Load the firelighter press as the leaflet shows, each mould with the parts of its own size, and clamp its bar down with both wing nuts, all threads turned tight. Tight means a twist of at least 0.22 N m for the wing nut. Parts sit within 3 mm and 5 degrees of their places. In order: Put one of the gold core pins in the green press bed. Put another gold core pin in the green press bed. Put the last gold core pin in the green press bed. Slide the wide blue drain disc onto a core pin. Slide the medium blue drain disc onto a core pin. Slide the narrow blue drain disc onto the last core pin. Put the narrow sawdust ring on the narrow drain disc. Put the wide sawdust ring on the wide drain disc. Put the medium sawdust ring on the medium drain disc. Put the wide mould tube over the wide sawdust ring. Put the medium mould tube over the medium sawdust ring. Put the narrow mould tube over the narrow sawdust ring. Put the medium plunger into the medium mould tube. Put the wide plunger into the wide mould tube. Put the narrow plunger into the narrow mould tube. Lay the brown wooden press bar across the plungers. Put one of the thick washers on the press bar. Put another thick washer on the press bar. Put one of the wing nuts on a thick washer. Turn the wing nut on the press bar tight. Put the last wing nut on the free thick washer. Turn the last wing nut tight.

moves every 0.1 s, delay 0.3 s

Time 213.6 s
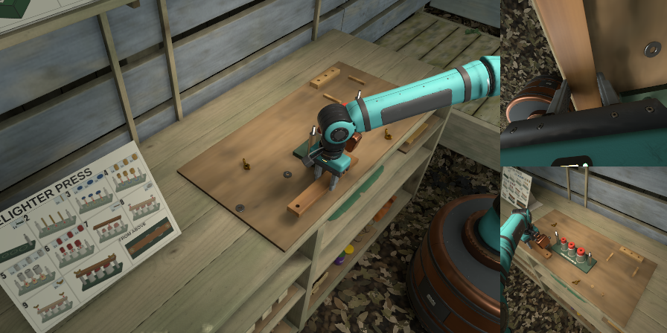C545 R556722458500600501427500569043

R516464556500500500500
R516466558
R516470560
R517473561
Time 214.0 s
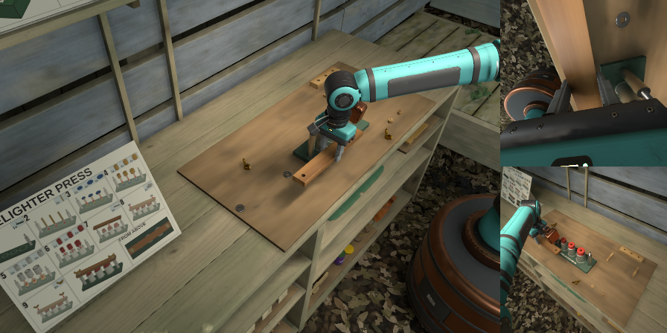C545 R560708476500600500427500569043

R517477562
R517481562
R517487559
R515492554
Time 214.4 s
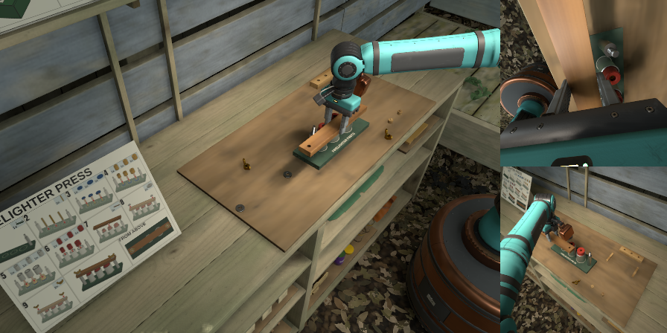C545 R566699496500600500427500569043

R512497542
R509500530
R505501517
hold
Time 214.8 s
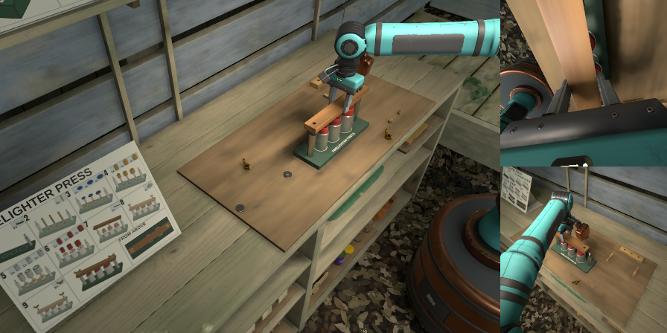C545 R571696516500600500427500569043

hold
R501499500
hold
hold
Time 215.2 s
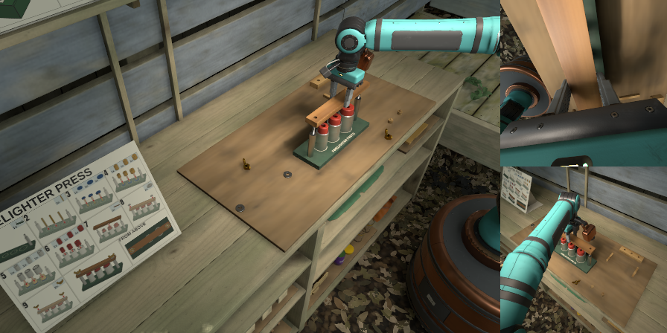C545 R572697519500600500427500569043

R501503500500499500500
R501507500
R501509500
R501508500
R501507500
R501508500
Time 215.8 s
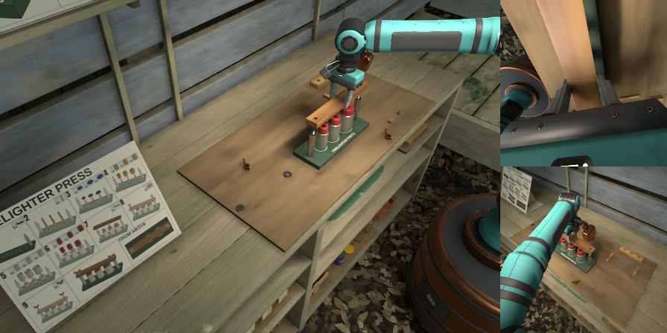C545 R572699519501600500427500568043

R501513500
R501517500
R501518500
R501514500
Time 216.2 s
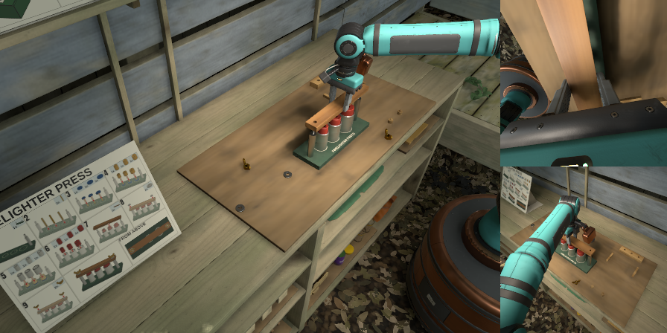C545 R572702519501600500427500568043

R501508500
R501503500
hold
hold
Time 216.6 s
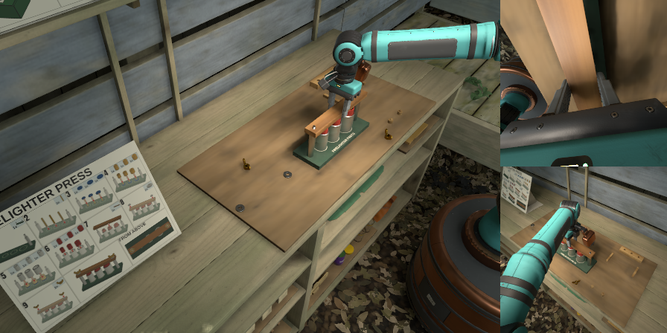C545 R572708519501600500427500568043

hold
R501500500500500501513
hold
hold
R501498500500500500500
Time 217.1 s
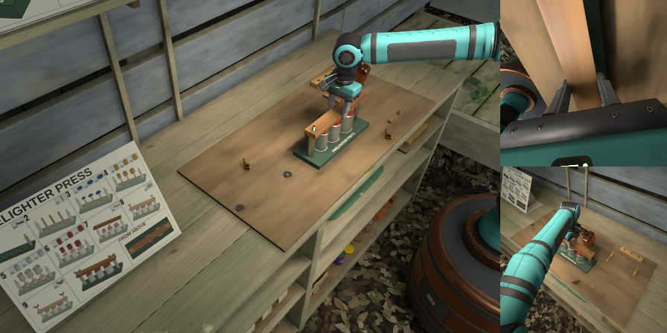C545 R571708519500600500427500568056

hold
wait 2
R501487499
R499475497
R488467487500499500500
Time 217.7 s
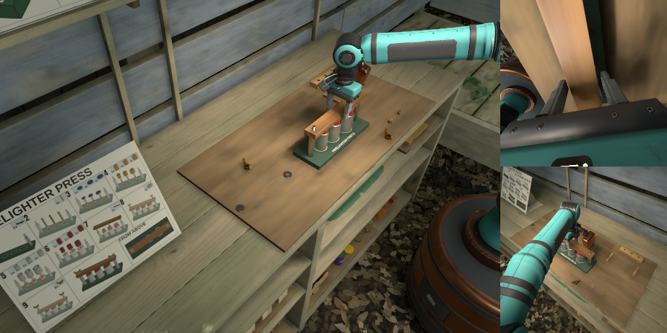C545 R572709519500600500427500568056

R474470474500498500500
R461481462500497500500
R454492454500496500500
R451502451500496500500
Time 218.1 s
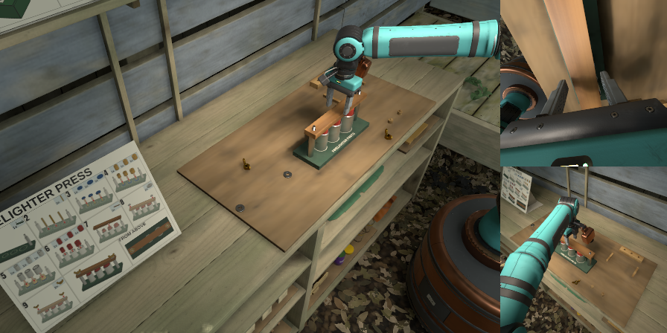C545 R566699514500600501426500567056

R451507450499495500484
R451511451499495500500
R451512451499495501500
R451514451500495501500
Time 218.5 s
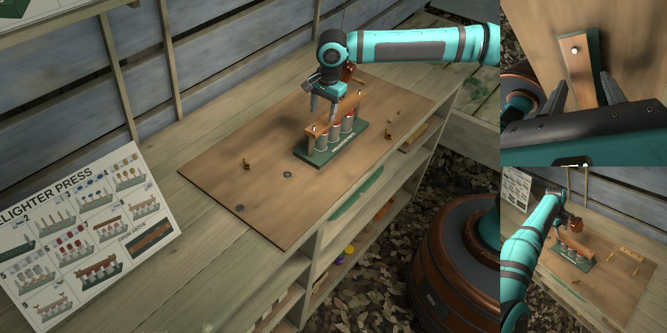C545 R552699500501600501423500564048

R452515452500495501500
R452517452499495501500
R453519453499495501500
R453520453499495500500
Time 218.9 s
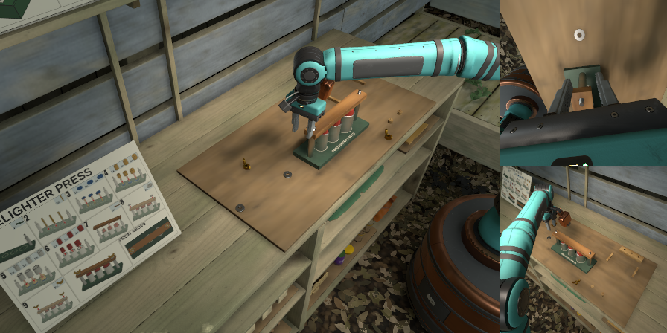C545 R535704483501600501419500559040

R453521453500495500500
R453522453500495500500
R454524454499496501500
R455526455499496501500
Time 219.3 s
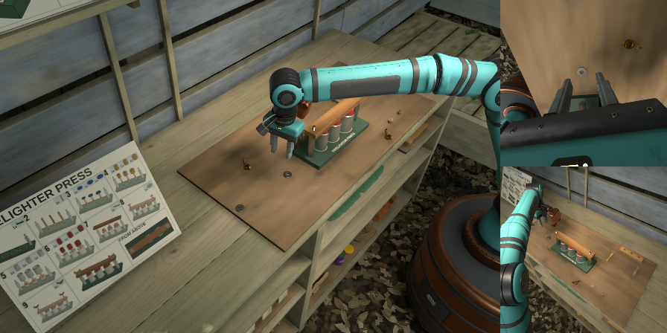C545 R516712465501600501416500554040

R456528456499496501500
R459531459500496501500
R464531464500497501500
R475528475500497501500
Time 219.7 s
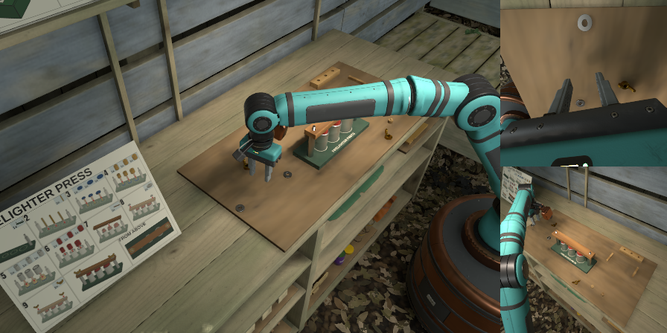C545 R502720452501600501413500550040

R485522485
R494513493499499500500
hold
hold
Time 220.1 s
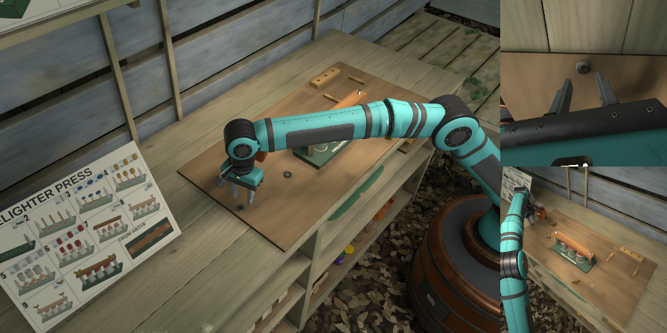C545 R492731441500600501412500547040

hold
hold
R501504500
R501510500
R502513500
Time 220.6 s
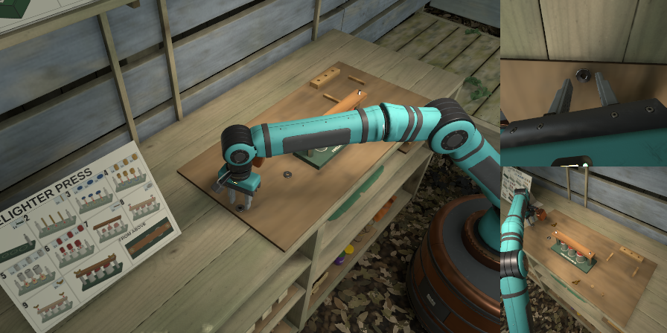C545 R491732441500600500412500547040

R501511500
R501506500
hold
hold
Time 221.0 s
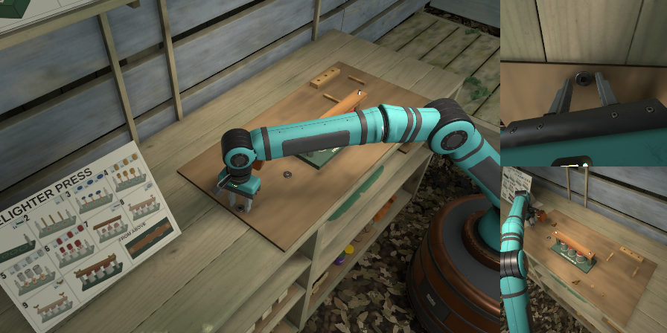C545 R491736441500600500412500547040

R502499500500500500477
hold
hold
hold
